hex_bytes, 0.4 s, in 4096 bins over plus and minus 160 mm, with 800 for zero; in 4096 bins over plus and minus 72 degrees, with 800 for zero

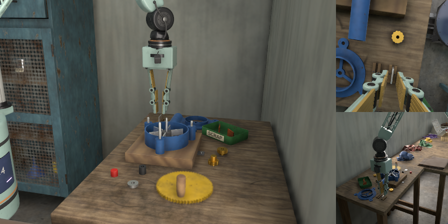R -30 342 1161, 0 100 0, -97 0 23, 22. Base. Camera 407, 0 30 95, 100 -1 0

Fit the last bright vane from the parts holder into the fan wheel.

7F580A935800800800DFF800800800
